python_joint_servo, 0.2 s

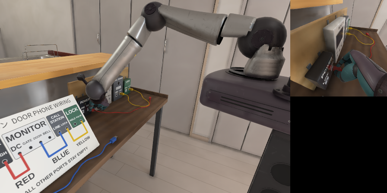R joints -12 82 28 72 72 -62 6, 668 186 744, 56 16 -82, 27 -96 0, 1, tips 14 36 124, 16 60 125, 6 45 63, -10 43 56, -22 42 51. Torso joints 718. Camera -34 602 1127, 61 -71 -36, -74 -67 7
arm.servo_j([-0.218, 1.430, 0.484, 1.258, 1.262, -1.078, 0.106])
arm.gripper.move(0.001)
arm.move_thumb(0.014, 0.036, 0.124)
arm.move_index(0.016, 0.060, 0.125)
arm.move_middle(0.006, 0.045, 0.063)
arm.move_ring(-0.010, 0.043, 0.056)
arm.move_little(-0.022, 0.042, 0.051)
torso.move(0.718)

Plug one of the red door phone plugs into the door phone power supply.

arm.servo_j([-0.225, 1.441, 0.488, 1.226, 1.265, -1.072, 0.088])
arm.gripper.move(0.000)
arm.move_thumb(0.020, 0.065, 0.111)
arm.move_index(0.022, 0.030, 0.110)
arm.move_ring(-0.010, 0.044, 0.056)
arm.move_little(-0.022, 0.042, 0.052)
